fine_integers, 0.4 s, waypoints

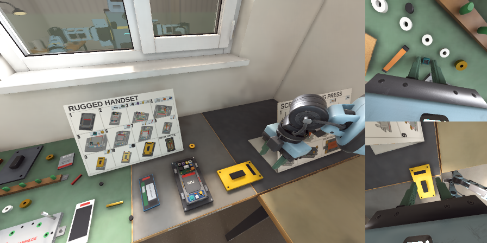R 433 -324 135, 0 0 -100, -97 -25 0, 48. L 313 612 20, 0 1 -100, 60 -80 -1, 27. Base. Head -3 41. Camera 191 -4 537, 75 -4 -66, -5 -100 0
43345,-32439,13536,-24829,19186,-3,4780,31259,61219,1957,-29741,-9884,10,2694,0,0,0,-499,7197

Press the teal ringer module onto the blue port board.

43335,-32447,13538,-24823,19185,-3,4780,31250,61213,1638,-29809,-9899,-40,0,5,0,0,-493,7195
